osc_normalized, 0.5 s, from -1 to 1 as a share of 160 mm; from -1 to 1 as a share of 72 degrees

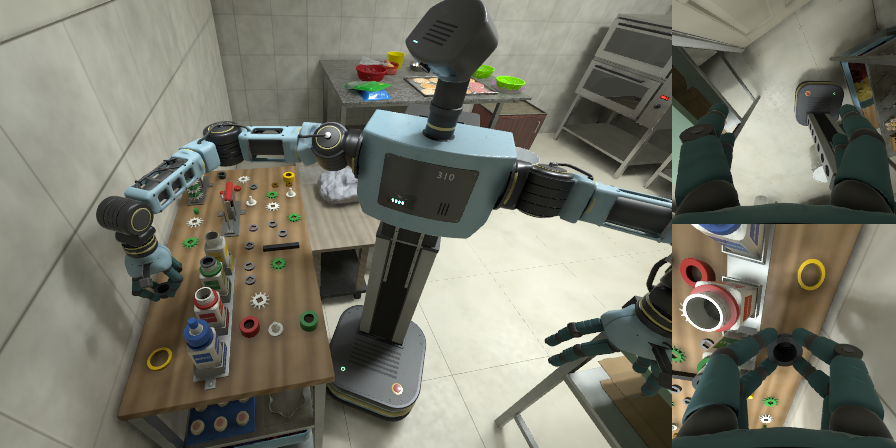R 435 -517 1020, 1 0 -100, 69 -73 1, 14, tips 19 -14 131, 19 16 131, -19 18 131, -19 -15 131. L 362 340 1140, 0 0 -100, 0 -100 0, 112, tips 19 66 131, 19 -66 131, -19 -66 131, -19 66 131. Base. Camera 724 -18 1628, -72 -22 -66, -33 94 5

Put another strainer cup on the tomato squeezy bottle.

[-0.132, 0.416, 0.051, 0.006, -0.005, 0.150, 1.00, 0.000, 0.000, 0.000, 0.000, 0.000, 0.000, 0.000, 0.000, 0.000, 0.000, 0.000, 0.000, 0.000, 0.000, 0.000, 0.000, 0.000, 0.000, -1.00, 0.000, 0.000, 0.000, 0.000, 0.000, 0.000, 0.000, 0.000, 0.000, 0.000, 0.000, 0.000, 0.000, 0.000, 0.000]
